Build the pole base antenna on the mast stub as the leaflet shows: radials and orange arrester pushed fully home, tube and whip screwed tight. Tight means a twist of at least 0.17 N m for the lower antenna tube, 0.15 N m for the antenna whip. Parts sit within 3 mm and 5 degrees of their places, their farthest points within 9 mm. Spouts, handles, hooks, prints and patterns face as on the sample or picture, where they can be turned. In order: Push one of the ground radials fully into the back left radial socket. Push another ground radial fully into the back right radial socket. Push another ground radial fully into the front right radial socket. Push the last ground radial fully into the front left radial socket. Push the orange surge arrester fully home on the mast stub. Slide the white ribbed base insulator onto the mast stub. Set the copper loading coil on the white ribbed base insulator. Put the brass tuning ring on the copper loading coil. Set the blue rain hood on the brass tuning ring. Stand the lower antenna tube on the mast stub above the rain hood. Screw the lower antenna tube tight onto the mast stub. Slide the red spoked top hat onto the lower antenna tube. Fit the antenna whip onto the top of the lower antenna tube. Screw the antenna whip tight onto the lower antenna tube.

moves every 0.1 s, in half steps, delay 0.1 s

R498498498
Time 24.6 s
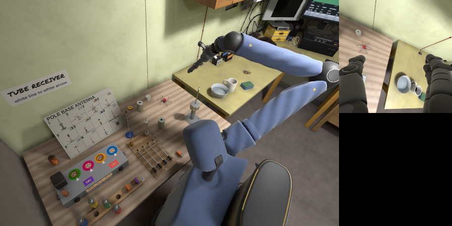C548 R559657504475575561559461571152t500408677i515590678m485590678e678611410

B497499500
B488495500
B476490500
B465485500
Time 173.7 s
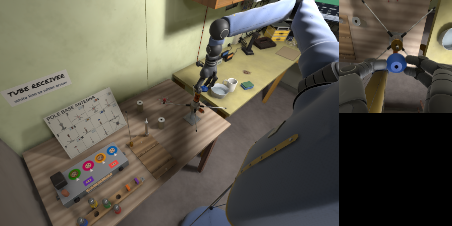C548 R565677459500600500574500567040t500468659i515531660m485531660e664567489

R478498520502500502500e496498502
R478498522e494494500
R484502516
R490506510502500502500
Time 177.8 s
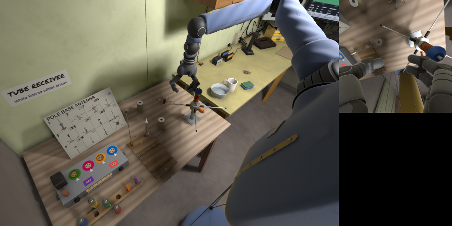C548 R532679454494599486597509523055t500461664i515539666m485538666e639563493

R424588461484542502500
R422590461484542500500
R422590463484542498500
R422588465484542498500e436566497
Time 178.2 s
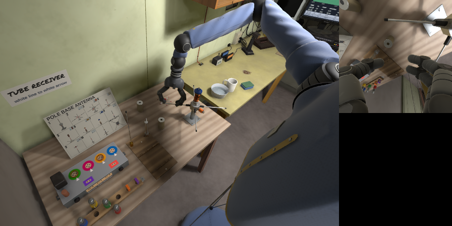C548 R514698446490597477599507490055t500461664i515539666m485538666e621574494

R424590465484542498500e438568495
R424592463484542496500e438578489
R430594465484538496500e442582488
R438598469484534496500e444582484
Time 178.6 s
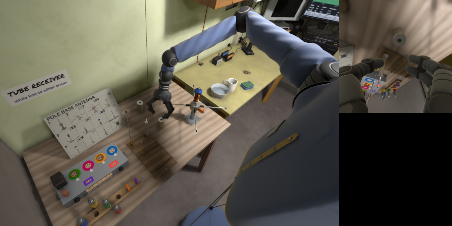C548 R497717438487594468592499460055t500461664i515539666m485538666e605588492

R454594478488526498500e456578484
R468578486494518500500e470560486
R486568490498510500500
R496546494
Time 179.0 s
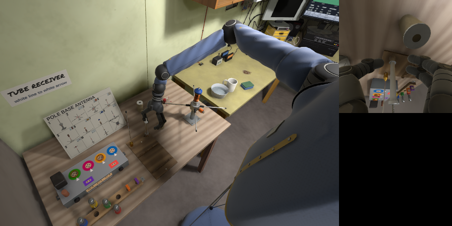C548 R487737434484592463583492445055t500461664i515539666m485538666e594603489

R500522498500502502500
hold
R500498498
hold
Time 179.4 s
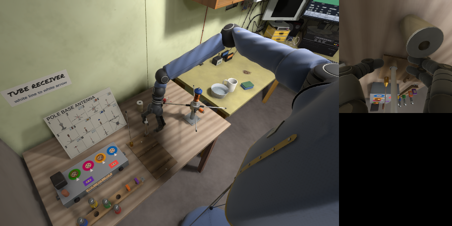C548 R487742434483591463583493444055t500461664i515539666m485538666e593608488

hold
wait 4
R502496500
hold
hold
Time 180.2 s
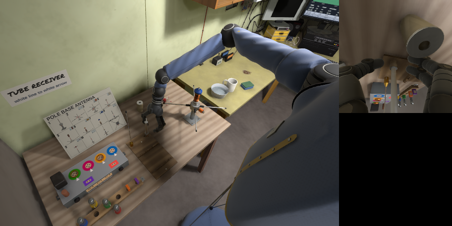C548 R487742434483591463583493444055t500461664i515539666m485538666e594608488

R500498496
R498500494t500502497i500496494m500496494
R488504484t500511495i500488494m500488494
R476510470t500502499i500498500m500499500
R470520460t500498500i500499499m500499499
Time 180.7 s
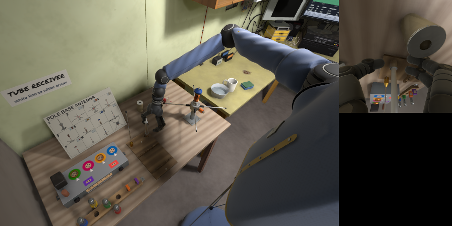C548 R486742433483591463583493444047t500464661i515534661m485533661e592608487

R470528460t500505499i500495499m500496499
R478528468t500499502i500494497m500494497
R488520482t500498501i500496499
R496512492t500504498i500498500m500498500
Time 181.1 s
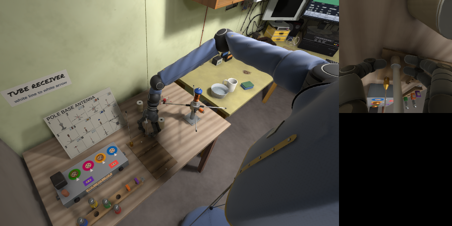C548 R480748426483591463583492444040t500467660i515530661m485530661e585613484

R502502496t500507496i500498499m500499499
Rt500510496i500496499m500497499
Rt500508496i500495498m500495498
Rt500504498i500497499m500497499
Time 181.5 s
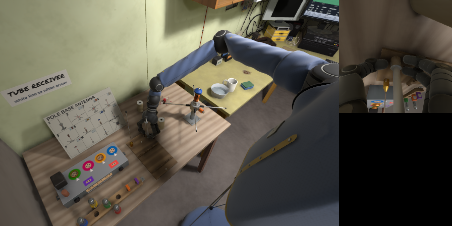C548 R479750424483591463583493444031t500473658i515526659m485526659e584615483

Rt500502500i500498500m500497500
Rt500502500i500498500m500498500
Ri500497500m500497500
R500498498t500503500i500497500m500497500
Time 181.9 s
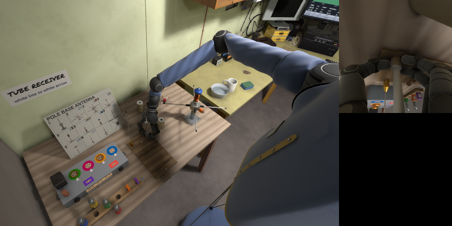C548 R479750424483591463583493444022t500478656i515522658m485522659e584615483

Rt500503500i500497500m500497500
hold
Rt500500501i500499501m500499500
Rt500501501m500498500
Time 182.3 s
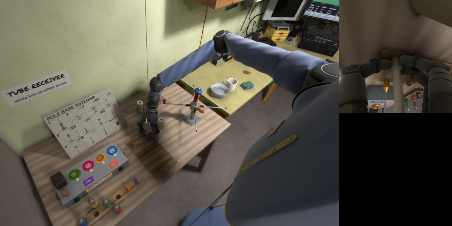C548 R479750425483591463583493444017t500480656i515519658m485520659e584615483

Rt500501500
Rt500502499i500499500
Rt500502499i500498500m500497499
Rt500503499
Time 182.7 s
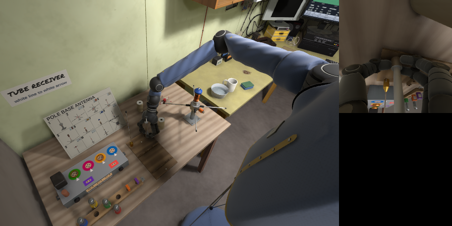C548 R479750425483591463583493444016t500480657i515519659m485519659e584615483

hold
Rt500504499i500496500m500496499
hold
Ri500496499m500495498
Rt500505498i500496499m500495498
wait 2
R506474500e506482506
R516446504
R538418514t500504498
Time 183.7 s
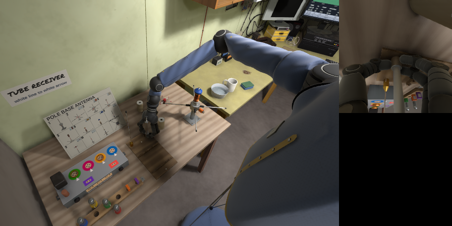C548 R480748425483591463583493444015t500481657i515519660m485518659e584613484

R560406523t500503499m500497499
R572402531t500504499
R576404531t500504498i500495498m500496499e588438527
R574406531
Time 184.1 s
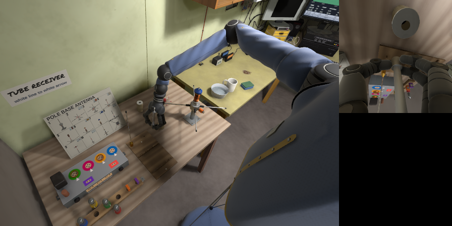C548 R489732429482592464583494444015t500481657i515519660m485518659e600602490

R572404533500498498500t500505498i500494497m500495498
R574406531
R576404531
R576404531e594452503
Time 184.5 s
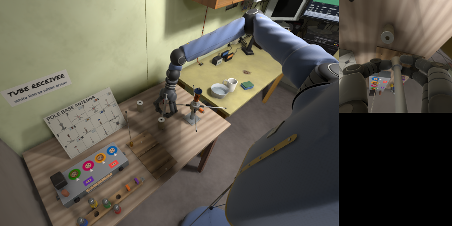C548 R508709437482592464583494444015t500481658i515519660m485518660e621590494

R578404531498498498500e596454499
R578406533e598460495
R580412535
R590426537
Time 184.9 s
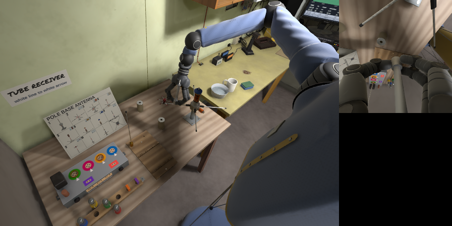C548 R525689445482591464583494445015t500481658i515519660m485518660e643580494

R596440539
R590460537500498498500
R580474535
R562486525500498496500
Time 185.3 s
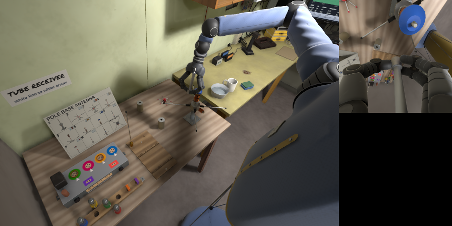C548 R542678452482591464583494445015t500481658i515519660m485518660e667578490

R544492516
R522496508500498498500
hold
hold
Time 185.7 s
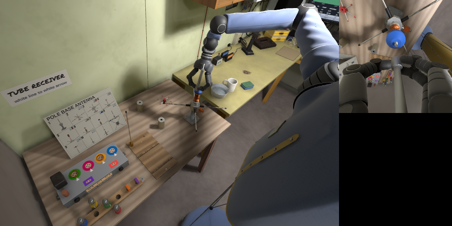C548 R554675458483591463584494446015t500481658i515519660m485518660e676579487

hold
hold
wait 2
R508496508504500496500
R514496518508500494500e498490500
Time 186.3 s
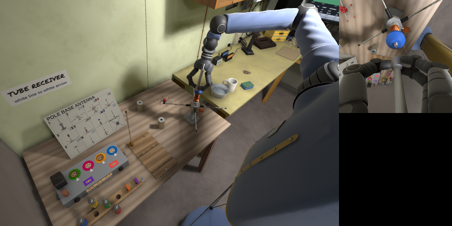C548 R555676458484592463584493446015t500481658i515519660m485518660e676579487

R516496524510500494500
R516496526510500492500
R516502520508500494500
R508506510506500496500
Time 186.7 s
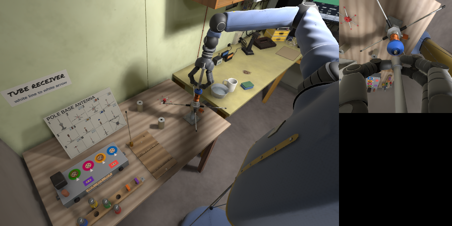C548 R558676464488594469583492445015t500481658i515519660m485518660e675577487

R506504502
hold
R500496498
hold
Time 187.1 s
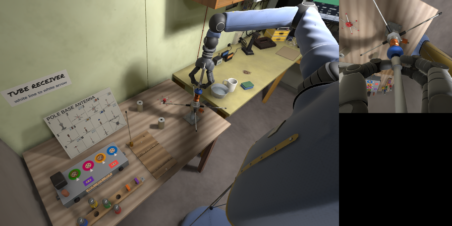C548 R559677466490595471583492445015t500481658i515519660m485518660e675578487

hold
hold
R500496496
R500496494
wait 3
R500498498
R500502498i500493496m500496499
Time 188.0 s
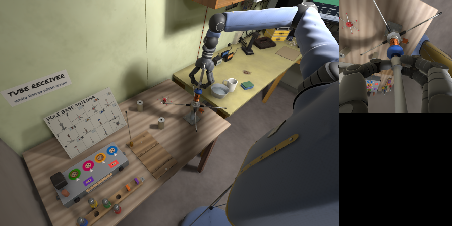C548 R559677466490595471583492445015t500481658i515519660m485518660e674578488

R500504498
R500504496
R500504494
R500508496
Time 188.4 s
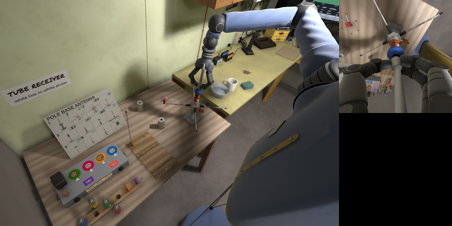C548 R559678466490595471583492445015t500481658i515518660m485518660e674578488

R500508498
R500504496
R500494496i500495499m500495498
hold
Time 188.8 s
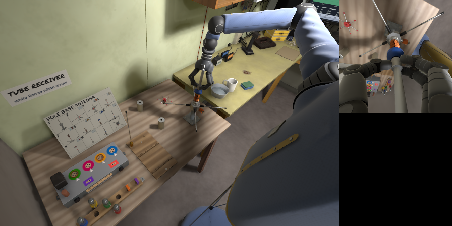C548 R559680466490595470583492445014t500481658i515518659m485518660e674578488

R500496494
hold
hold
hold
R500496494504536500500t500506497i500495498m500495497
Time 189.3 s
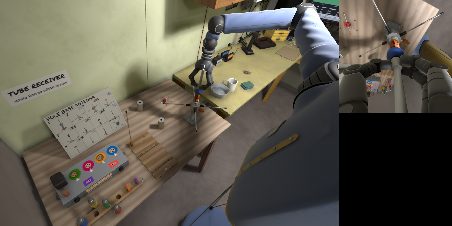C548 R559680466490595470583492445014t500481658i515518660m485518660e674578488

R502496494504572500500t500507497i500494498m500494497
R504496494504586500500i500493497
R504496494504588500500
R502496494504588500500t500507496
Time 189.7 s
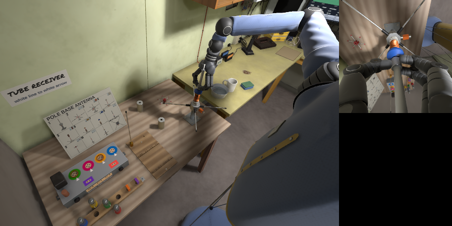C548 R559680466479595477553491416014t500481658i515518660m485518660e684581484

R500496494504580500500
R500492494504550500500
R498488494504518498500
hold
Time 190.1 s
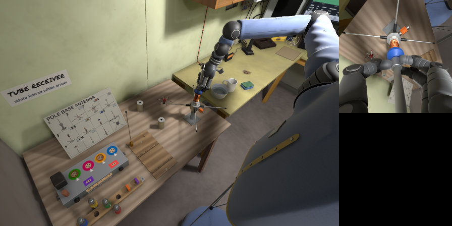C548 R559680466470595491502491400014t500481658i515518660m485518660e691584481

hold
R500492494t500506497i500495498m500495498
R500494496504502498500t500502499i500498499m500498499
Rt500499500i500501500m500501500
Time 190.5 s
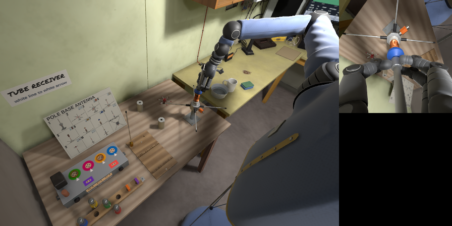C548 R559680466470595492501491400014t500481658i515518660m485518660e691584481

Rt500498500i500502500m500502500
R500496494t500496500i500504500m500503500
R500496494504502500500t500495500i500505500m500504500
R498494494510502512500m500505499
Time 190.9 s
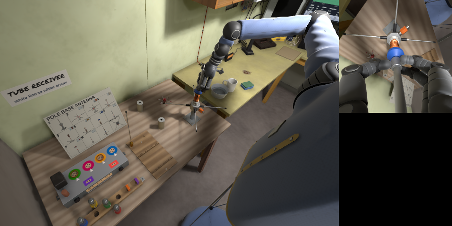C548 R559680466469595492500492400020t500478658i515520660m485521661e691584481

R498494492518500522500m500503499
R506486490514496514500m500501500
R514478492506492502500i500501500
R528470500502484496500
